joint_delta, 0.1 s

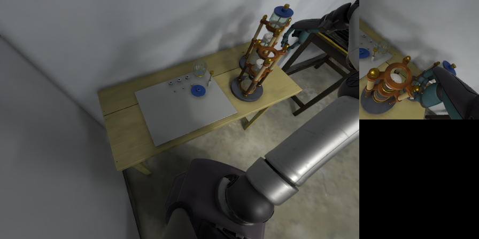R joints 26 54 30 40 11 69 -64, 734 -62 300, 4 5 -100, 64 77 6, 11, tips 16 34 124, 22 62 126, 5 57 125, -10 43 56, -22 41 51. Torso joints 603. Camera 2 175 749, 42 16 -89, 36 -93 0

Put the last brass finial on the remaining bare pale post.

R502500501505501494497489t502528488i498478491m500490495r500499500l501500500
